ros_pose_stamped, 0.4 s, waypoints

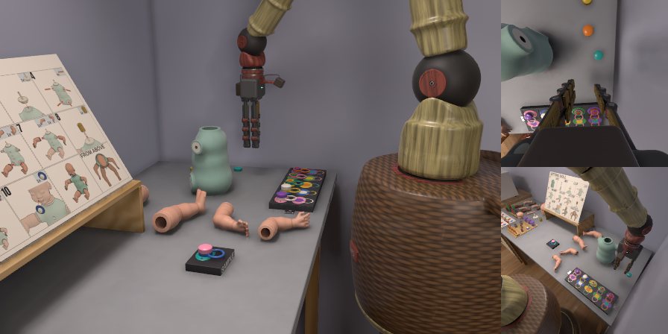R 406 -407 116, -1 1 -100, -32 -95 -1, 42. Base. Camera 460 936 437, -3 -96 -29, -100 4 -1
pose: {position: {x: 0.4060, y: -0.4072, z: 0.1164}, orientation: {x: -0.987, y: 0.161, z: 0.005, w: 0.006}}
gripper: {position: 0.0421}
base: {forward: 0.0000, left: 0.0000, turn_left: 0.000}

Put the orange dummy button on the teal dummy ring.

pose: {position: {x: 0.5233, y: -0.4635, z: 0.0523}, orientation: {x: -0.987, y: 0.161, z: 0.002, w: 0.001}}
base: {forward: -0.0001, left: -0.0002, turn_left: 0.000}
